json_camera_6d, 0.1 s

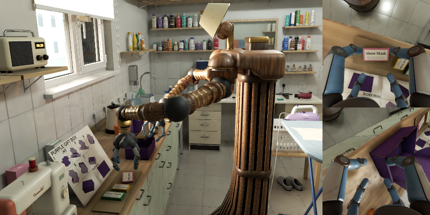R -74 212 2066, -35 87 -35, -90 -41 -14, 78, tips 0 -49 179, 51 1 179, 0 49 179, -49 0 179. L -187 303 1547, 3 97 24, 78 13 -62, 110, tips 0 65 179, 65 0 179, 0 -65 179, -65 0 179. Base. Camera 1631, -3 -97 -23
{"right": {"position": [-0.074, 0.212, 2.066], "rotation": [0.262, -0.269, -0.927, -0.901, -0.412, -0.135], "gripper": 0.078, "thumb": [0.000, -0.049, 0.179], "index": [0.051, 0.001, 0.179], "middle": [0.000, 0.049, 0.179], "ring": [-0.049, 0.000, 0.179]}, "left": {"position": [-0.187, 0.303, 1.547], "rotation": [0.630, -0.199, 0.750, 0.776, 0.129, -0.618], "gripper": 0.110, "thumb": [0.000, 0.065, 0.179], "index": [0.065, 0.000, 0.179], "middle": [0.000, -0.065, 0.179], "ring": [-0.065, 0.000, 0.179]}, "base": [0.000, 0.000, 0.000]}

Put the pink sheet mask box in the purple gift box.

{"right": {"position": [-0.074, 0.216, 2.069], "rotation": [0.262, -0.250, -0.932, -0.901, -0.409, -0.144], "gripper": 0.078, "thumb": [0.000, -0.049, 0.179], "index": [0.044, -0.007, 0.178], "middle": [0.000, 0.049, 0.179], "ring": [-0.049, 0.000, 0.179]}, "left": {"position": [-0.186, 0.337, 1.555], "rotation": [0.630, -0.200, 0.750, 0.776, 0.129, -0.617], "gripper": 0.111, "thumb": [0.000, 0.065, 0.179], "index": [0.065, 0.000, 0.179], "middle": [0.000, -0.065, 0.179], "ring": [-0.065, 0.000, 0.179]}, "base": [0.000, 0.000, 0.000]}
